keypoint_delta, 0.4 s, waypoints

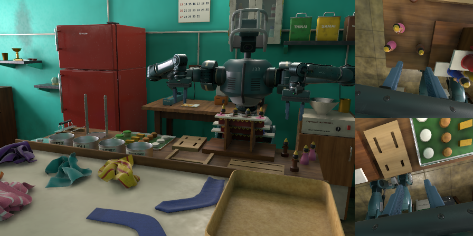R 15 264 1567, 0 100 0, -94 0 35, 42. L 517 292 1313, 0 100 0, -88 0 47, 45. Base. Camera 475, 0 22 98, 100 -1 0

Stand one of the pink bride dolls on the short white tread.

R500500500 L582591467502499501499499496 B500500500
